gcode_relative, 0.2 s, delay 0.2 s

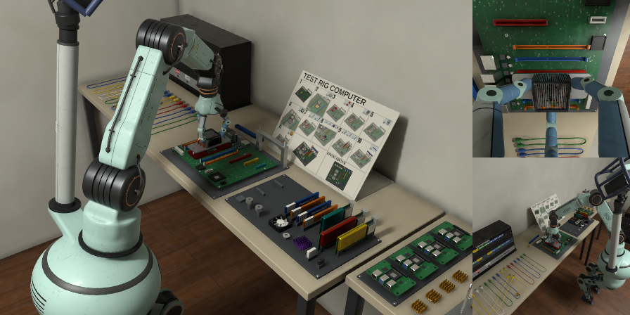R 417 262 77, 0 -1 -100, -86 50 0, 65, tips 0 -42 146, 38 21 146, -32 18 146. Base. Camera -385 -991 891, 50 69 -52, 81 -59 0

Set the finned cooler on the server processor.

G91 G1 X0.0 Y0.3 Z-4.6 A0.0 B0.0 C0.0 S50.3
M100 (middle) -1.1 0.0 0.3
